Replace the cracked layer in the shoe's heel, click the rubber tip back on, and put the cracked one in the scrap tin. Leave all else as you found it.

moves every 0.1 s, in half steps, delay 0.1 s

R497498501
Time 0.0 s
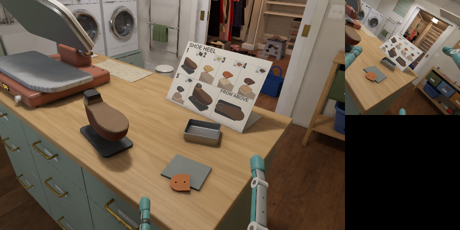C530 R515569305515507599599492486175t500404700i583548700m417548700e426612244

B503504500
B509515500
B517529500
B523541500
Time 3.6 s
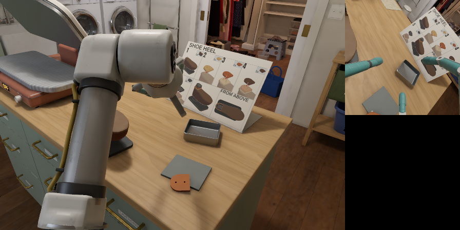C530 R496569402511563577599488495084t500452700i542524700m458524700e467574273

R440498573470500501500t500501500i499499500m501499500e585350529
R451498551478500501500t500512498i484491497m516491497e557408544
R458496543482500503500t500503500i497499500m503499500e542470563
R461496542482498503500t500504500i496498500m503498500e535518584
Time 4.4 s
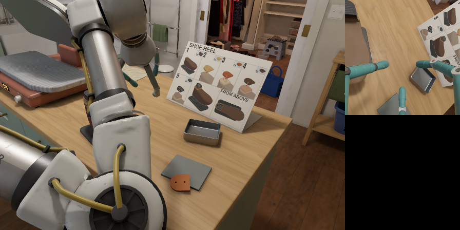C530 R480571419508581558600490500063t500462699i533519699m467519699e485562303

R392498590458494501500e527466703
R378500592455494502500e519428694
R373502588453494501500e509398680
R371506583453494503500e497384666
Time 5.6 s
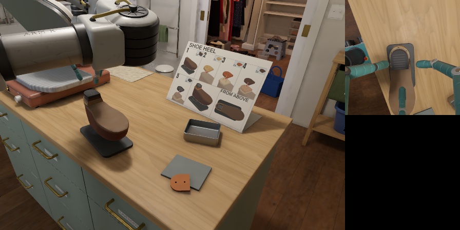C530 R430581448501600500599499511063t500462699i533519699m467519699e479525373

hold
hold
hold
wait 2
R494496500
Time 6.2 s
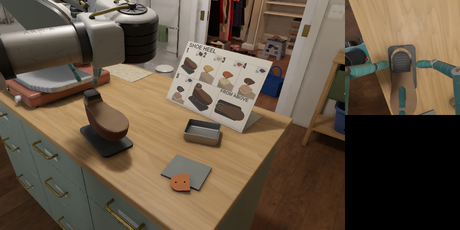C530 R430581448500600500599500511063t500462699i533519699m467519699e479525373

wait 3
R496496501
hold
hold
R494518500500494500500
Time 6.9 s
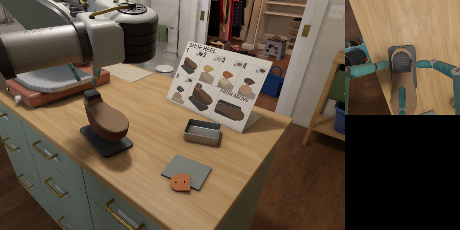C530 R429581448500600500599500511063t500462699i533519699m467519699e478525373

R491540501500490500500
R491562503500486500500
R492572504500486500500
R493564502500488500500
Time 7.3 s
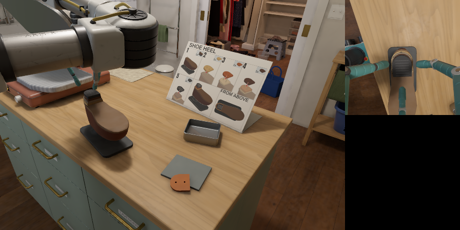C530 R428589449500600500599500517063t500462699i533519699m467519699e478529373

R496548501
R496528499
hold
hold
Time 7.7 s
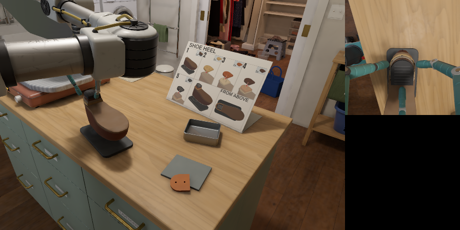C530 R428595449500600500598500520063t500462699i533519699m467519699e478533373

Rt500503500i498499500m502499500
Rt500508500i493496500m507496500
Rt500512500i490494500m510494500
Rt500503499i496498499m504498499
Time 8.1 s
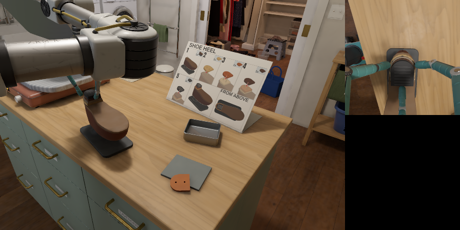C530 R428595449500600500598500520049t500470700i527516699m472516700e478533373

Rt500513496i484490495m517490495
Rt500526492i469482488m533481488
R497496501t500534488i459476482m542476481
R497490501
R497484501m541477482
Rt500532489m541476482
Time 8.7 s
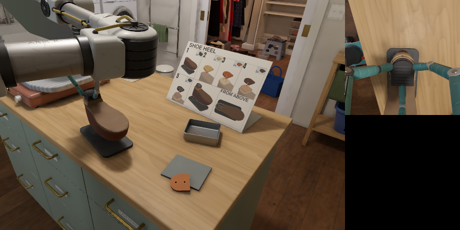C530 R428595448500600500598500520044t500472698i524516698m475515699e478533373

R498488499i461475483
hold
R496496499
Rt500531490i461474482
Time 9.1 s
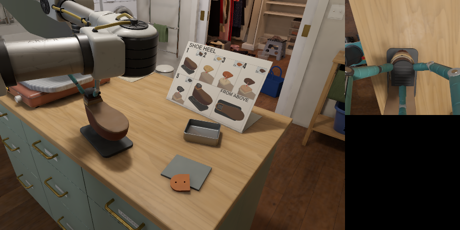C530 R428593449500600500598500520044t500473698i524516698m475515699e478532373

hold
R497494501t500528491i464476484m538478484
R506480508t500524493i469479487m533481487
R516464522t500521495i473481490m529483490
R539462547t500519495i475482491m526484491
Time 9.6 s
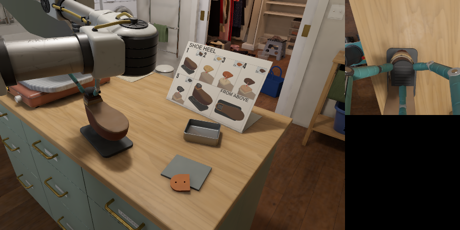C530 R429591450500600500598500520045t500472698i525515698m475515699e478531374

R561472571t500517496i477484492m524485492
R575502586t500517496i478485493m523486493e479498531
R578534589t500516496i479486493m522487493e476512534
R569568578i480487493m521487493e477528532
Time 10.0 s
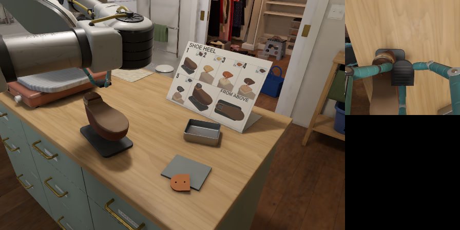C530 R440590462499600499598501520045t500471698i525515699m475515699e475530378

R558592566t500515497i480487494m520488494e478544528
R546610551e483550520
R535622539m519488494
R525630527
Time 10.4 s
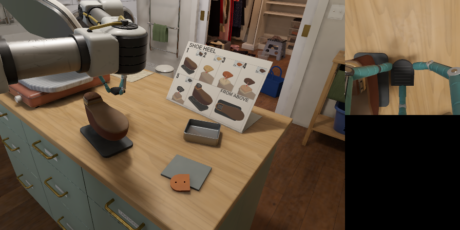C530 R448606471499600499598501520045t500471699i526514699m475515699e471537383

R515632518
R507622511i481488494
R503606505
R499578502
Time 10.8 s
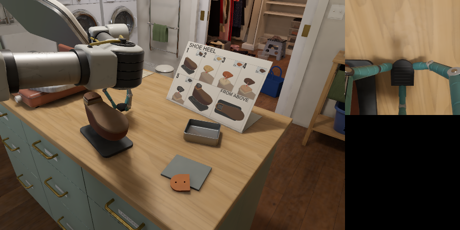C530 R451626474500600499598501520045t500471699i526514699m475514699e469547384

R498552499
R498526499
hold
hold
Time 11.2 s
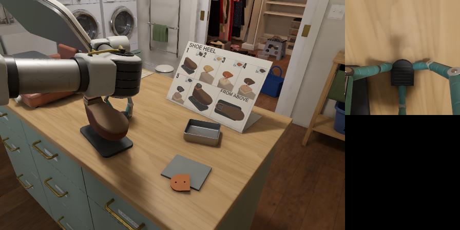C530 R451632474500600500598500520045t500471699i525514699m475514699e468551384

hold
Rt500508499i490494498m509494498
Rt500501500i500500501m500500501
Rt500499500i501501500m499501500
Rt500499500i501501500m499501500
Rt500498500i502501500m498501500
hold
R496488499t500494500i505503500m495503500e500490500
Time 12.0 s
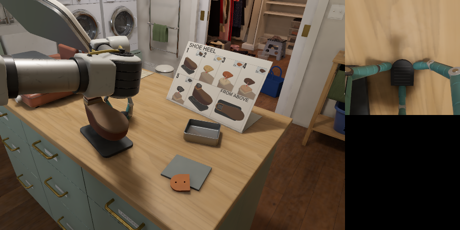C530 R451632474500600500598500520049t500468699i527515699m473515699e468551384

R496464499t500492500i508505500m492505500e504476499
R494428498t500492501i509505501m492505501
R494390494t500497501i503502501m497502501
R487368489t500501500
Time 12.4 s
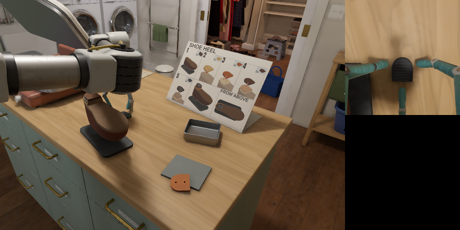C530 R451624474500600500598500520068t500459700i535520699m465520699e469546384

R483358482t500502500e515434492
R473358474m501500500e516430489
R462362462
R450374447
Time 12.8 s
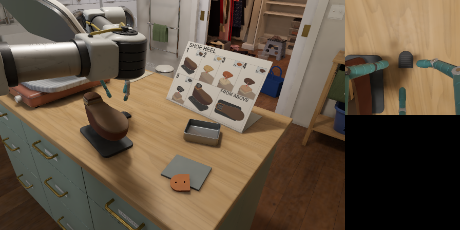C530 R447602470500600500598500520065t500461700i534520700m466520700e472535382

R436392432
R424420418
R413454406
R417488409e521498469
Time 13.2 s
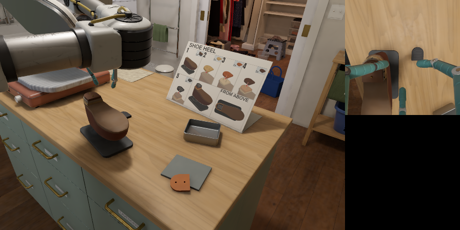C530 R437588459500600501598499520065t500461700i534520700m466520700e476530377

R432516427e517510474
R453526453e513512481
R473520474
R487510489
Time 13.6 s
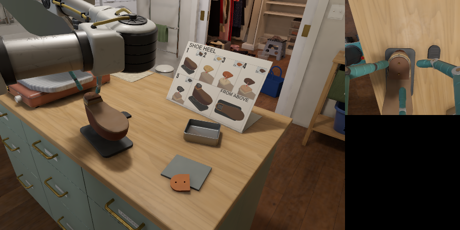C530 R428591449500600500598500520065t500461700i534520700m466520700e478531374

hold
hold
hold
R498514499500502500500
R499526497500504500500
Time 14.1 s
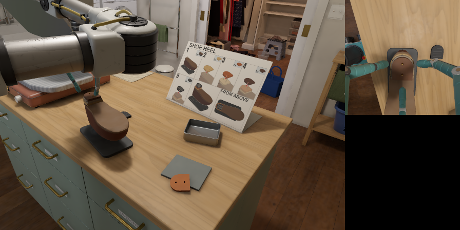C530 R428592449500600500598500520065t500461700i534520700m466520700e478531373

R499534497
R498530499
hold
R496510499
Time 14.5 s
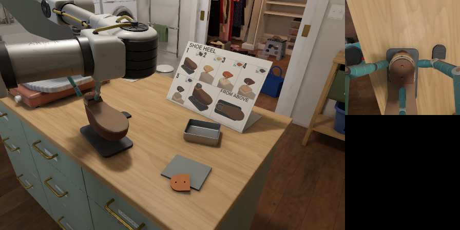C530 R428597449500600500598500519065t500461700i534520700m466520700e479534373

hold
Rt500503500i497499500m503498500
Rt500509500i493496500m507496500
Rt500512500i489494500m511494500
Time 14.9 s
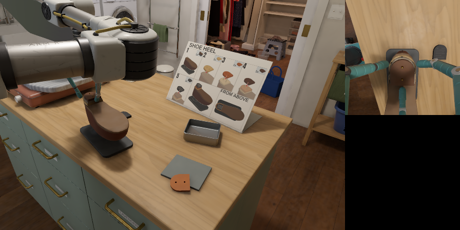C530 R428597449500600500598500519059t500465700i531518700m469518700e479534373

Rt500503499i496498499m504498499
Rt500506498i492495498m508495498
R498498499i491495497
R498494499t500510498i489493497m511493497
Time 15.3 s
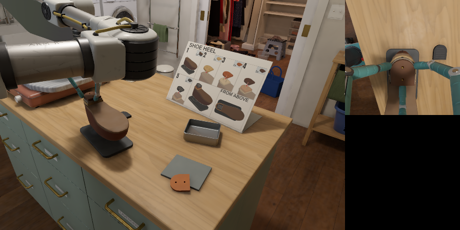C530 R428597449500600500598500519049t500469699i527516699m473515699e479534373

R498476499t500511498i488493497m512493497
R496458499t500511498i487492497m513492497
R496458501t500512497i486491496m514491496
Rt500513497i484490496m516491496
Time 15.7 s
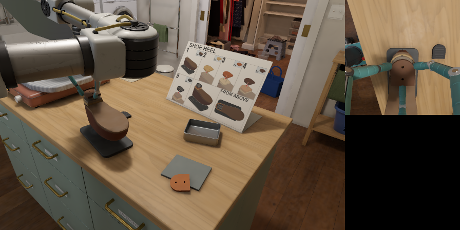C530 R428593448500600500598500519048t500470699i527516699m474515699e479532373

Rt500514496i483489495m517490495
Rt500515497i481488495m518489495
Rt500516496i480487494m520488494
hold
R502496501
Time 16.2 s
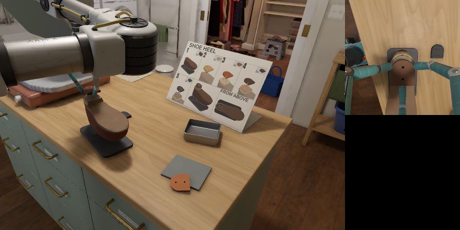C530 R428592449500600500598500519047t500471699i527516699m474515699e478531373

R525490506
R557484513
R594488521
R620500525
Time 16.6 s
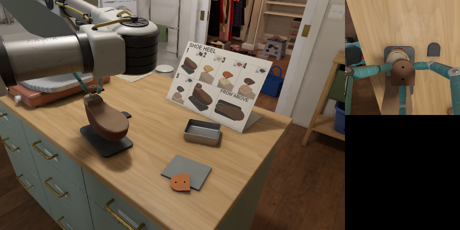C530 R435590450500600500598500519047t500471699i527516699m474515699e480531371

R630526529
R628554528501498498500e513524475
R610586524e509536480
R590610520i480486494m520487494e504546487
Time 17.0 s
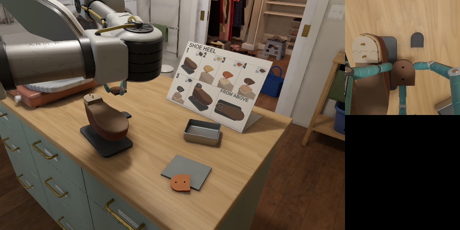C530 R455597455499600499598501519047t500471699i527516699m474515699e482534368

R565632513
R547640510
R528638505
R514628503501498498500
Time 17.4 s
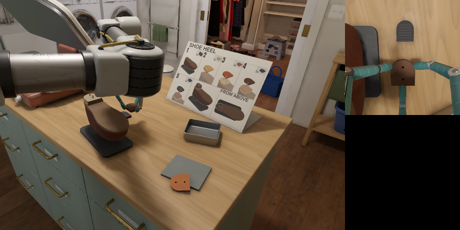C530 R465618457500600499598500519047t500471699i527515699m474515699e481544367

R504598499
R501566498
R498534499
hold
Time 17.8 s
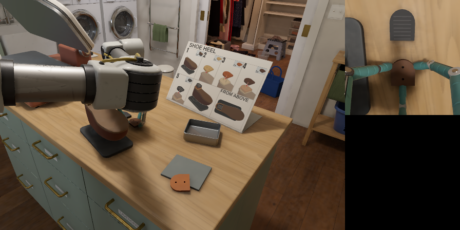C530 R466631457500600499598500520047t500471699i527515699m474515699e480550367

hold
hold
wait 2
Rt500512498i485489496m515490496
Rt500504499i495496499m505497499
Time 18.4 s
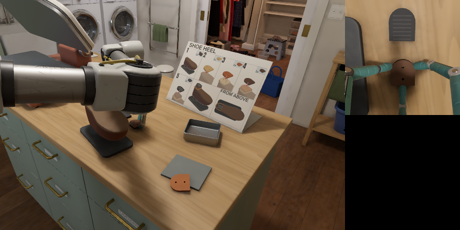C530 R466632457500600500598500520047t500471699i527515699m474515699e480551367

Rt500499500i501500500m499500500
Rt500499500i501501500m499501500
Rt500499500i502501500m499501500
Rt500498500i502501500m498501500
Ri502501500m498501500
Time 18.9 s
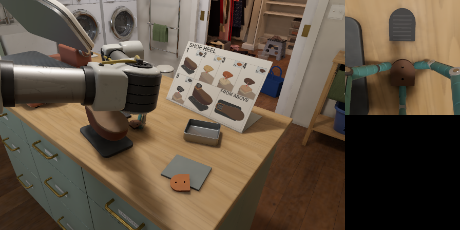C530 R466632457501600500598500520052t500467699i529516699m473516699e480551367

hold
R498494499t500498500i503502500m497502500
R498472499t500494500i508505500m492505500e504480501
R496442501t500494500i509505500m492505500
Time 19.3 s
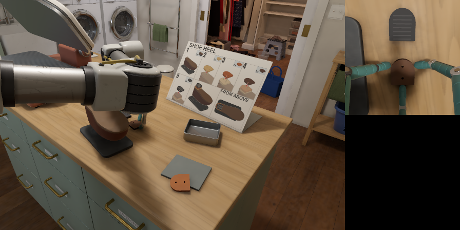C530 R466632457500600499598500520057t500466699i531517699m470517699e480551367

R492404499t500495501i504502501m495502501
R484378497i500500501m499500501
R475362494t500499500m501499500
R463358492e506436502
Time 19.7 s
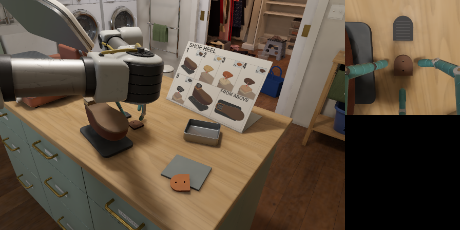C530 R465615457501600500598499520070t500459700i536521700m464521700e481542366

R445362488e503436505
R427372486e500436506
R403394480
R386418476499502502500
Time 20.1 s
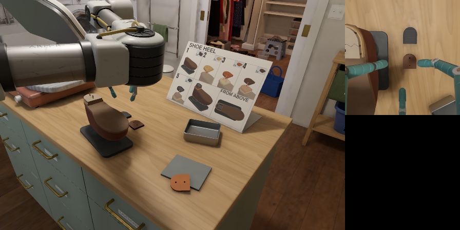C530 R455595455501600500598499520069t500459699i536520700m465520699e482532368

R370450471
R364476471
R380502475
R406516479
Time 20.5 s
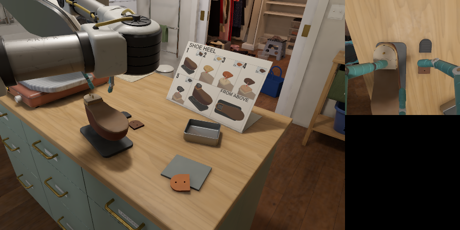C530 R435589451500600500598500519069t500459699i536520700m465520699e479530372

R441516487
hold
hold
hold
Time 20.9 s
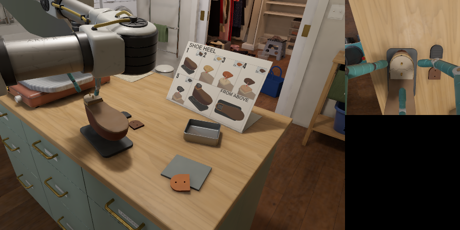C530 R428592449500600500598500519069t500459699i536520700m465520699e478531373

hold
R496498501
R496502501
R496516501
R498534499501502498500
R498540499
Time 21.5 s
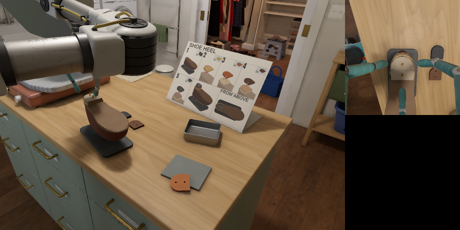C530 R428593449500600500598500519069t500459699i536520700m465520699e478533374

R498538499
R498524499
hold
R496504499500500500500
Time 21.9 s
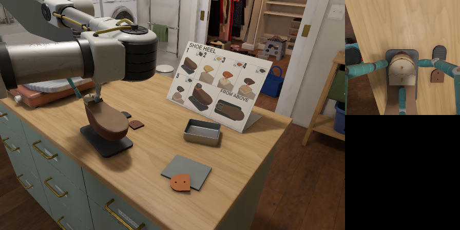C530 R428599449500600500598500518069t500459699i536520700m465520699e478535373

R496500499t500502500i497499500m502499500
Rt500508500i492496500m507496500
Rt500512500i489494500m510494500
Rt500501500i498498500m502499500
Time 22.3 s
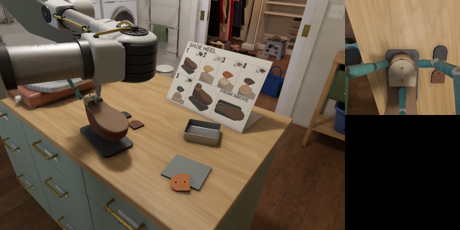C530 R428599449500600500598500518059t500465699i531518700m469518699e478536373

Rt500506499i492495498m509495498
Rt500513497i484490495m517490495
R498496499t500518496i479488494m521488494
R498482499t500516496i479488494
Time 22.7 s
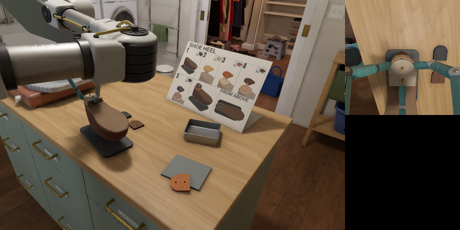C530 R428599449500600500598500518051t500468699i528516699m472516699e478536373

R497466501
R497454501
R496454501i480488494
R496466501
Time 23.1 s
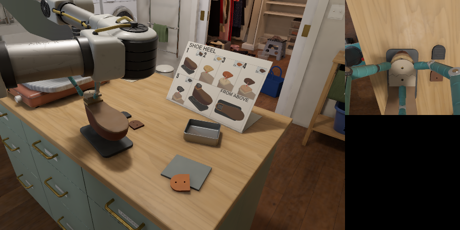C530 R428594449500600500598500518051t500468699i527517699m472516699e478533373

hold
hold
hold
R498496499
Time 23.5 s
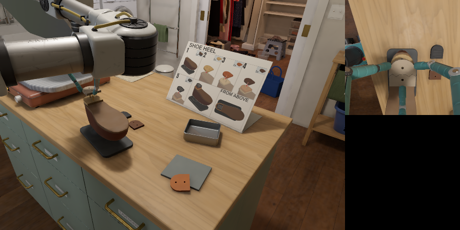C530 R428592449500600500598500518051t500468699i527517699m472516699e478532374

hold
Ri481486494
hold
hold
R498498499
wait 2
R525492494
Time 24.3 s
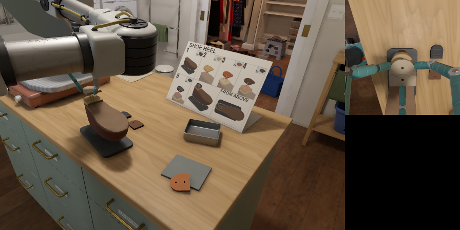C530 R428591449500600500598500518051t500468699i528516699m473516699e478532374

R556486489e520490465
R597484482e532490443
R625488479e536494430
R641502475e538504424
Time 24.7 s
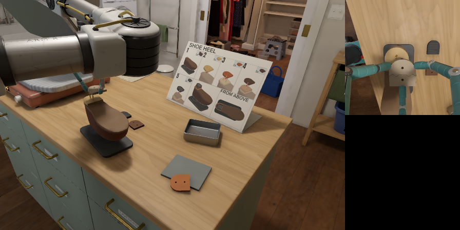C530 R438590448500600500598500518051t500468699i528516699m473516699e482530366

R645516475e534512425
R642538474500498500500e530520428
R635556475
R619584479499498497500
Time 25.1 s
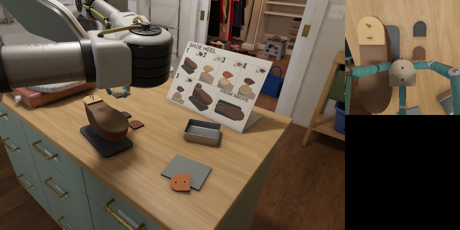C530 R461593444499600500598501519051t500468699i528516699m473516699e487533355

R602606484
R578624486
R556636489501498498500
R535636491e497558484
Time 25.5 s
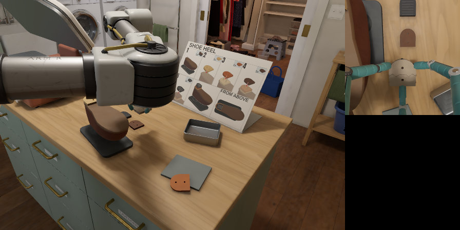C530 R477610441500600499598501519051t500468699i528516699m473516699e488541350

R521626494
R509598497
R501566498i480488494
R498534499
